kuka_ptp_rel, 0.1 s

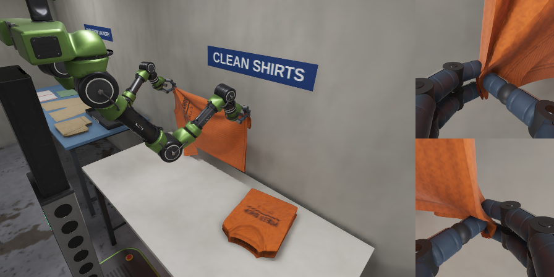R joints 10 30 98 6 -104 -11, 764 -302 488, 90 5 -42, 42 3 91, 0, tips 0 -7 143, 12 5 147, -12 5 147. L joints 13 30 99 6 -104 -12, 754 328 487, 91 -3 -42, -42 2 -91, 0, tips 0 7 145, 12 -10 147, -12 -9 147. Torso joints 828. Base. Camera -173 -1034 1017, 59 64 -50, 74 -68 -1

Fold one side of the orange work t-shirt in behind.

R: PTP_REL {A1 -0.12, A2 0.55, A3 0.33, A4 -0.11, A5 -0.26, A6 0.52}
R: GRIP(0.1)
L: PTP_REL {A1 -0.16, A2 0.45, A3 0.43, A4 -0.09, A5 -0.15, A6 0.79}
L: GRIP(0.3)
